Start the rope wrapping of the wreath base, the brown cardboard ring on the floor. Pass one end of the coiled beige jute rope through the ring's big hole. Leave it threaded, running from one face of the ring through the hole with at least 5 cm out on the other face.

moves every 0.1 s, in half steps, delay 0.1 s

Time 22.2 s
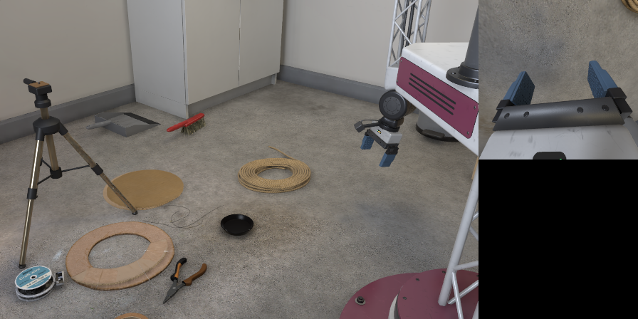C527 R616666587480598508462485591094e626461587

hold
R494502513501506496500
R482508533501512492494
R470514558502520488500
R461518572501526484490
R456518578499530484500
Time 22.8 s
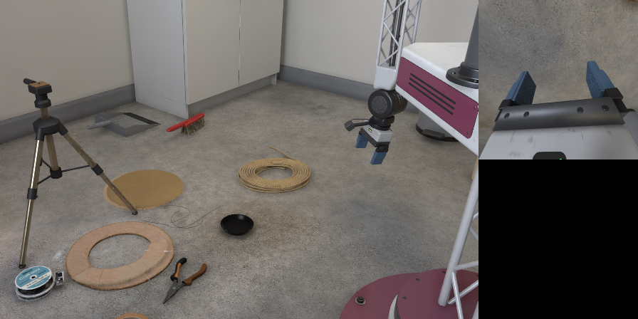C527 R611669598490599511474487596084e616463585

R456518576498530487500
R459518572497528491496
R462514564497524495500e467522500
R466510555496520499500e472516523
R469512549496520501496e477518524
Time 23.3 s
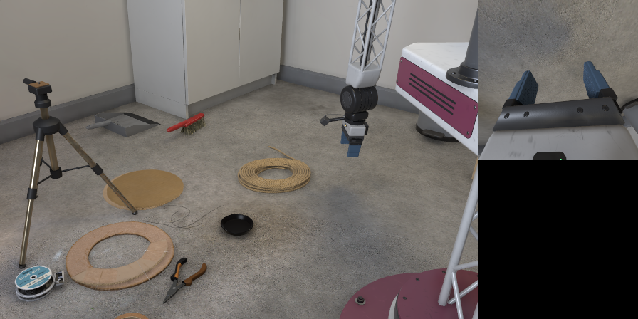C527 R600673616499600508498492600080e605469584

R469512549498518502500e482522511
R471512548497516504500e488524500
R472512544497516506500e493526495
R472510546497518508496
R465512559496520510500
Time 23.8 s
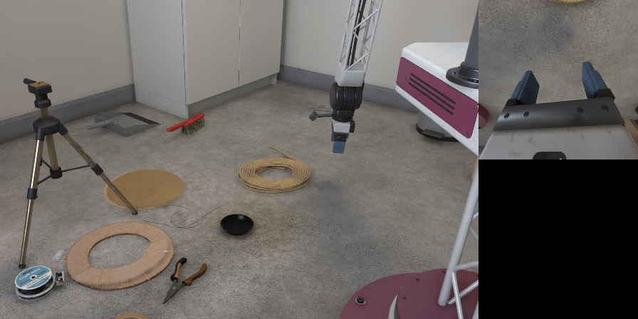C527 R592676629496600505515495599072e602475585

R455516573497526516497e498546489
R447520582500528522500e501558484
R445520584502528525497e503560484
R447518582504526525500
R449516580507526528497
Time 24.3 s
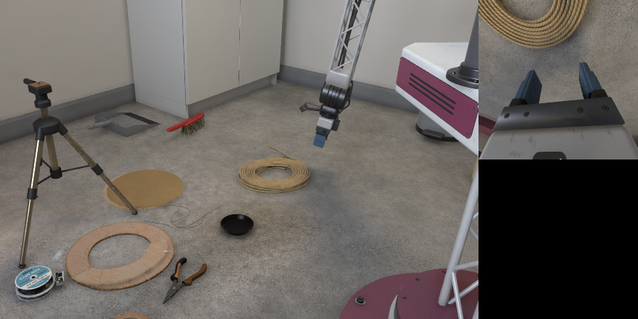C527 R579681651479597508539501592066e601490582

R452516577511524528500
R455516573514524527497
R455514573516522527500
R457514572518522527497
R460514568520522526500
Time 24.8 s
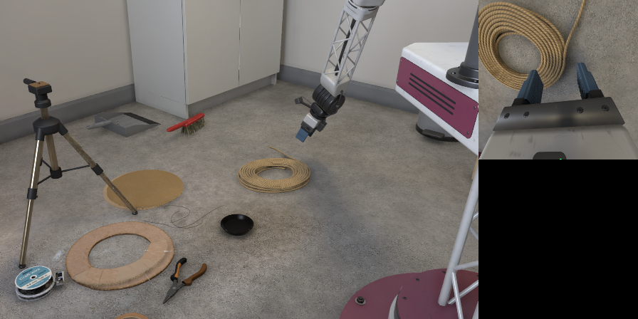C527 R567685671459587526558503582057e602509575

R460512568520522526497
R460514566522522524500
R462512566523522522500e498600451
R465512563525522521500e493594460
R465510563525522519496e489592468
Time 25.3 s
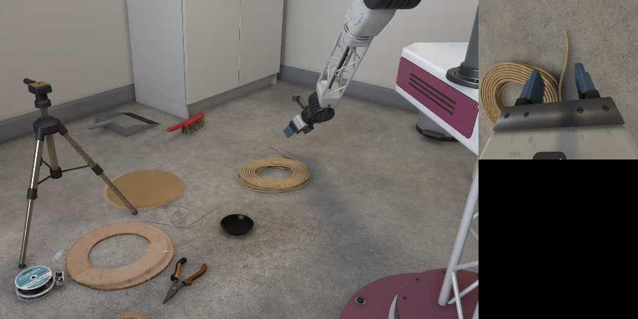C527 R556688690450570551572502569054e602534565

R467516559524522516500e488592474
R470520554520520514500e487588481
R474530544515514509500e484576497
R475536538e482556519
R476540532e482542531
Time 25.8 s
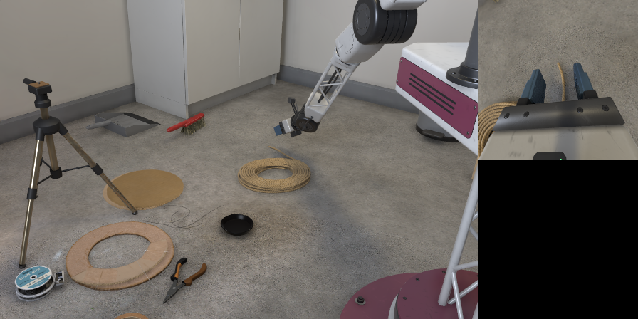C527 R548694703452556567581500558050e597554564

R481536525e485534530
R487532518500500500500e490526523
R492520513e493518517
R495512507e494508509
hold
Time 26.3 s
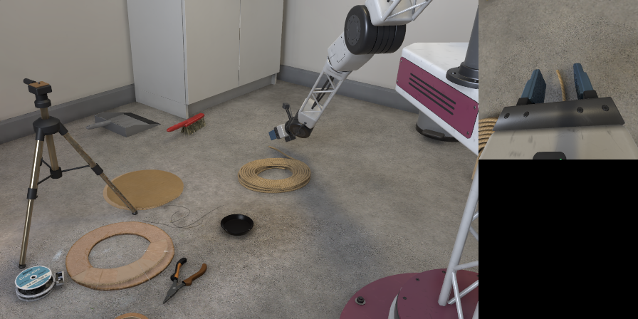C527 R545700708452556567581500558050e595560569

hold
hold
hold
R496522501
R493544503
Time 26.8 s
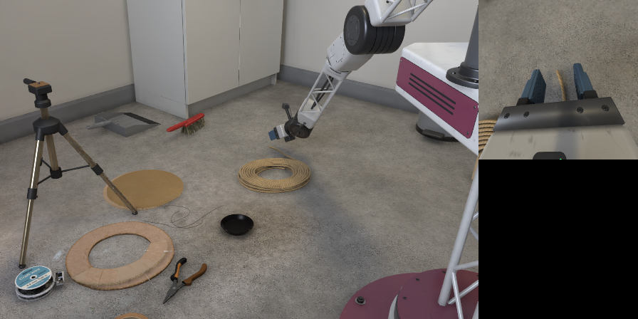C527 R544702709452556567581500558050e595562569

R494552501e500564490
R495544503e500558490
R498538502e499550492
R498536498e502544490
R498520500
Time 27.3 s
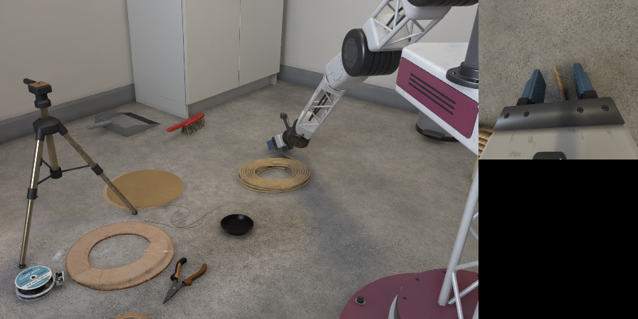C527 R543714709452556567581500558050e595577567

R500508500
hold
R500504502500500500460
R498504500500500500460
R498504500500500500460
hold
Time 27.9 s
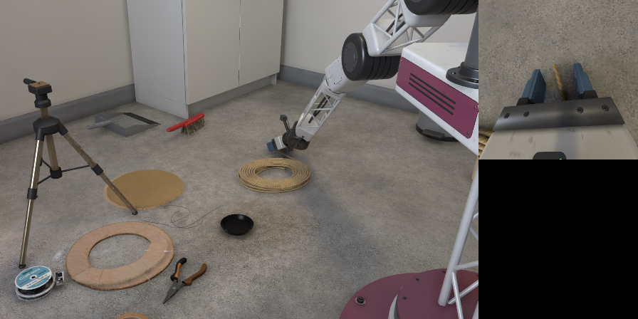C527 R544714709452556567581500558049e595577567

R498504500500500500460
R498504500502500500469
hold
hold
hold
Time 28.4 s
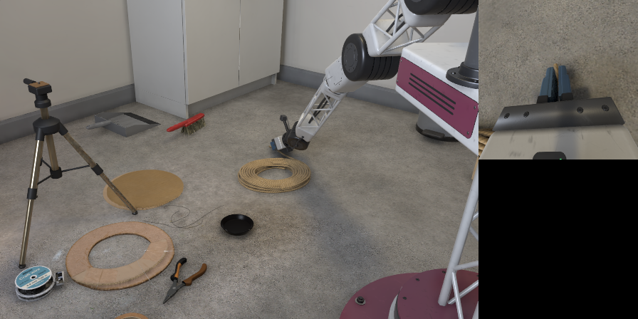C527 R543714709452556567581500558006e595578566

hold
R498488498e495468517
R499472494500498500500e490432535
R499460494e488412543
R500452490498498500500e487396549
R498438486498496500500e484376556
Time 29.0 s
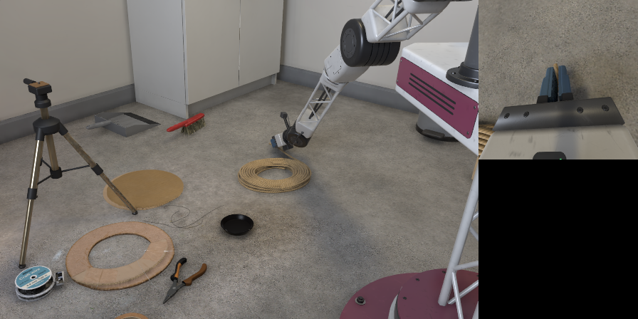C527 R543709707451556567581500559006e593561575

R497424483500496500500e484366558
R496418477500496500500e482362554
R495416473498494500500e484366544
R489412468498492500500e484372532
R481414456500490500500
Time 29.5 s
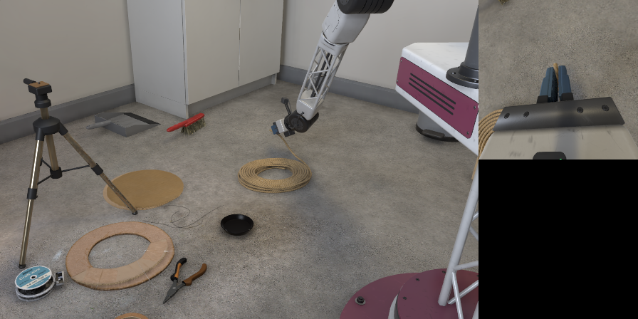C527 R542688701449556565578500562006e589525587

R475416447500486500500
R469420436498480500500
R462424426498472500500
R457430419498470500500
R456434417498470500500
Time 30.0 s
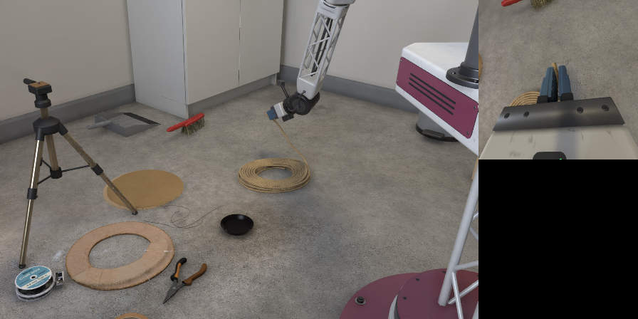C527 R534667685438556555566500575006e584496589

R454438415498472498500
R452440414500472500500
R450442412500472500500
R449448410498472500500
R443452409498472500500
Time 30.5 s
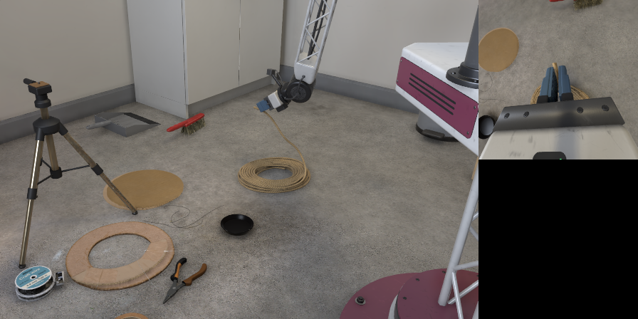C527 R521650662427557538546499589006e576476585

R443460407498474500500
R441466406498474500500
R439470408500476500500
R439474406500478500500
R438480404500478500500
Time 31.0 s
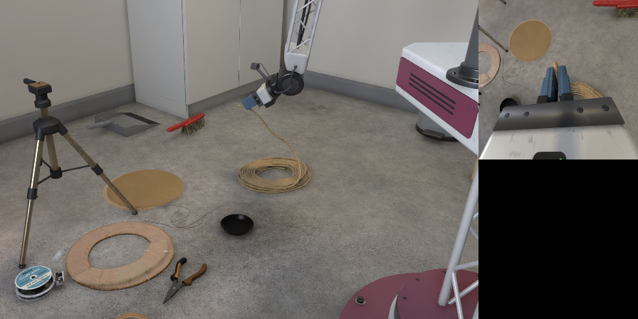C527 R505641637421558520525500597006e564463578

R435482407498480500500
R435488407498480500500e442476472
R435490409500482500500
R435494407500482500500
R435496409500482500500
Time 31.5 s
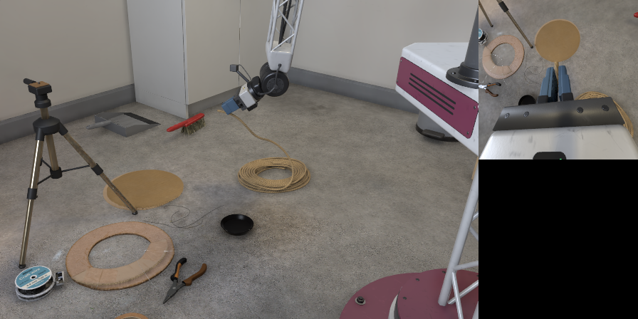C527 R488637612419558506507500600006e548457570

R435502409500482500500
R433502409500484500500
R433502409500484500500
R435502409500484500500
R435502409500484500500
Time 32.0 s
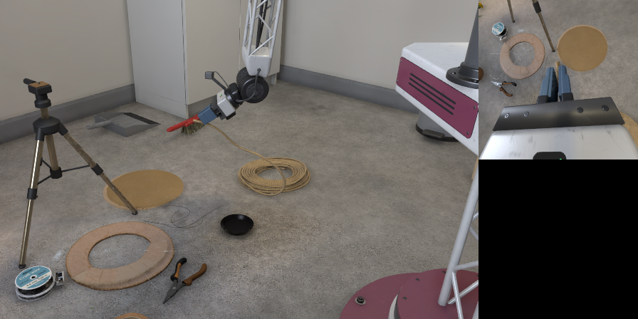C527 R470637588419558493492500600006e532457558

R435502409498482500500
R435502409498482500500
R435502409500484500500
R435502409500484500500
R434502411500484500500
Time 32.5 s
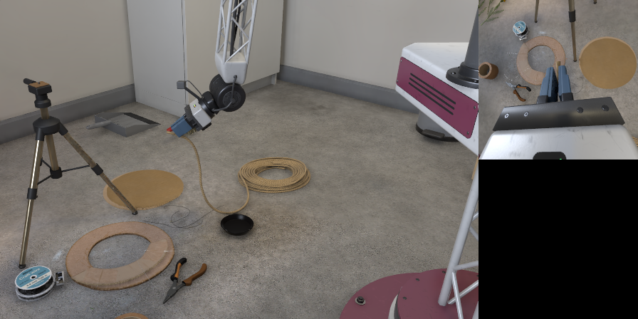C527 R451638563421559481476500597006e516457543

R436500414500484500500
R441500421500486500500
R447502430500486500500
R456502439500488500500
R464500451500492500500
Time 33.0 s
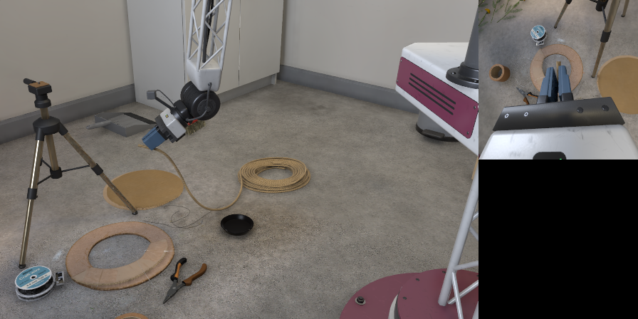C527 R435638542425559470463500593006e503458530

R472500461500494500500
R480500472500494500500
R489500484
R495500493500498500500
R497500495
